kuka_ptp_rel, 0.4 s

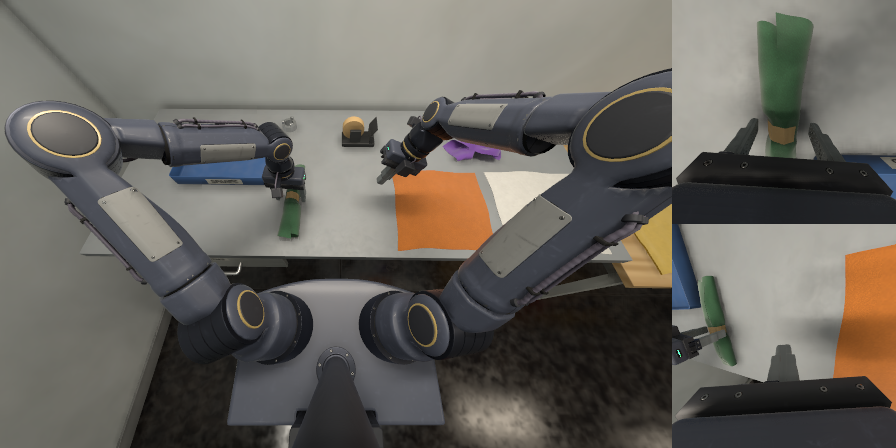R joints -6 24 -5 103 9 53 -3, 447 -134 964, 0 43 -90, -1 -90 -43, 0. L joints 20 41 43 107 -54 62 47, 437 144 889, 0 0 -100, 9 100 0, 72. Torso joints 495. Base. Head 0 63. Camera 36 0 1489, 45 0 -89, 0 -100 0

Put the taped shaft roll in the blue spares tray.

R: PTP_REL {A1 -0.03, A2 -0.08, A3 0.00, A4 -0.04, A5 -0.02, A6 0.11, A7 0.05}
L: PTP_REL {A1 0.21, A2 2.21, A3 -0.97, A4 0.59, A5 -2.67, A6 -1.69, A7 1.65}
